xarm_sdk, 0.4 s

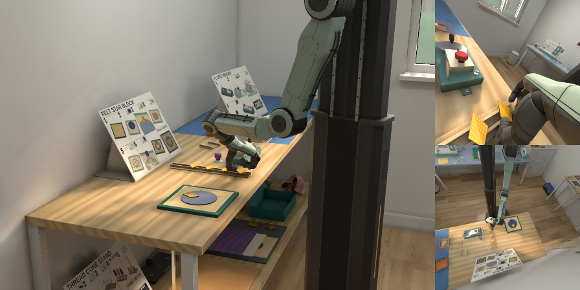R -94 -432 21, -12 -11 -99, -79 62 2, 25, tips 22 26 128, 22 87 131, 8 53 89, -14 48 79. Base. Camera 1577 791 746, -75 -60 -29, -63 78 0
arm.set_servo_cartesian([-93.7, -432.1, 21.1, 178.6, -9.1, -127.8])
arm.set_gripper_position(182)
arm.move_thumb(22.3, 26.0, 128.5)
arm.move_index(22.2, 86.8, 130.8)
arm.move_middle(7.8, 52.6, 89.3)
arm.move_ring(-13.7, 48.4, 79.4)
base.move(0.0, 0.0, 0.0)

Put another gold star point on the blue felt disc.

arm.set_servo_cartesian([-94.0, -432.9, 10.2, 178.7, -9.2, -127.8])
arm.set_gripper_position(181)
arm.move_thumb(22.2, 25.6, 128.4)
arm.move_index(22.6, 86.9, 130.3)
arm.move_middle(7.8, 52.6, 89.4)
arm.move_ring(-13.7, 48.3, 79.3)
base.move(0.3, 0.0, 0.0)
